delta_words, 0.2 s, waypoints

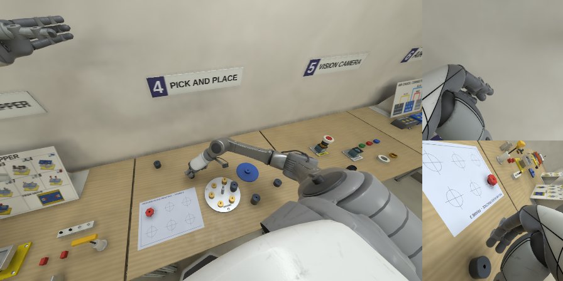R -79 685 431, -16 95 28, -87 0 -50, 53, tips 13 16 134, 26 86 136, 7 86 135, -11 43 71. L -381 48 437, 90 -9 43, 43 -1 -90, 104, tips 9 10 133, 25 -112 135, 7 -113 135, -11 -113 131. Camera 761, 0 71 70, 100 0 0

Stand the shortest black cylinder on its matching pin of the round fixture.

R left 27 down 12 away 9 tipaway 0 open 1t500500500i500500500r500501500 L right 0 tipaway 0
